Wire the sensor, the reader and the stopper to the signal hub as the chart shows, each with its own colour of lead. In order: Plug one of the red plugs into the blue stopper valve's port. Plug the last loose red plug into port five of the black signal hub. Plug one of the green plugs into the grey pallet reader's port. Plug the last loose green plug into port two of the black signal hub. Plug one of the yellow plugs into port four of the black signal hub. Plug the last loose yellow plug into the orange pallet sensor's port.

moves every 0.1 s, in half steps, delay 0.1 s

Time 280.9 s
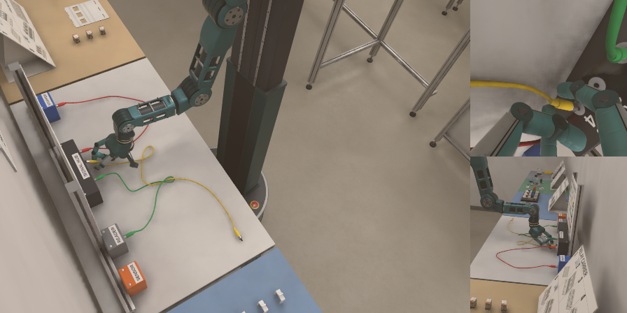C557 R402847455432569475435428476030t500529606i518510653m483510652e486788498

hold
Ri491495500m508495501
hold
Ri491495499m509495500
hold
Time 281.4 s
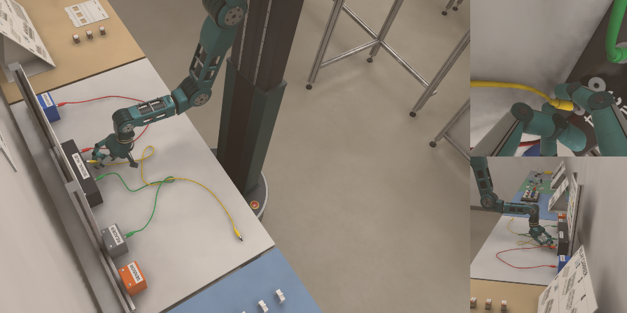C557 R402847455432569475435428476022t500529606i512507653m487507654e486788498

Ri493496498m507496498
Ri496498499m504498499
Ri498499500m501499499
Ri500500499
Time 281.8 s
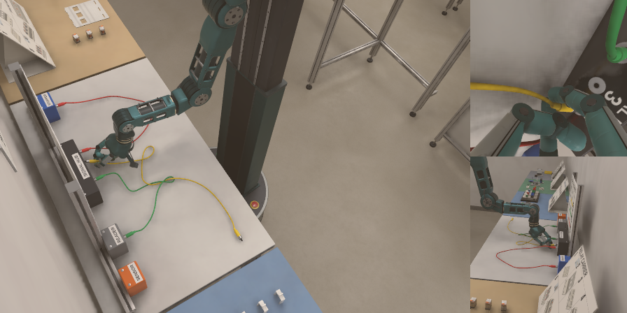C557 R402847455432569475435428476013t500529607i507504653m493504653e486788498

Ri500500499
hold
Ri500500501
Ri500500501
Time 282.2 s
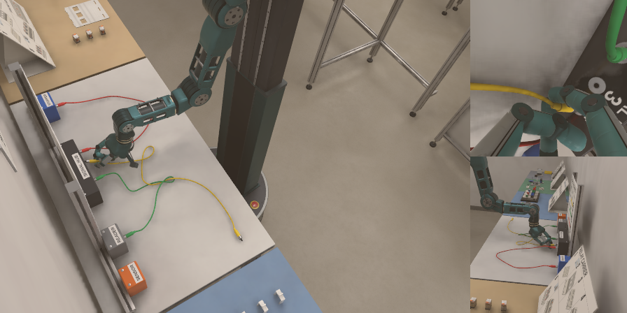C557 R402847455432569475435428476014t500529607i508504652m493504652e486788498

Rt500500498i508505499m492505499
Ri508505500
Rt500500498i508505499m491505500
Ri506504500m493504501
